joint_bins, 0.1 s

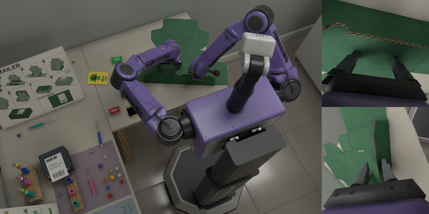R joints 132 -5 41 120 -74 -50 58, 400 -44 868, 33 -14 -93, -85 39 -36, 37. L joints 94 22 62 92 -77 -66 66, 520 50 817, 16 -7 -98, 41 91 0, 94. Torso joints 746. Base. Camera -304 433 2321, 37 -15 -91, -37 -93 0

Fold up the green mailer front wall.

125 129 125 125 125 131 126 81 128 128 128 128 128 128 128 255 128 128 128 128
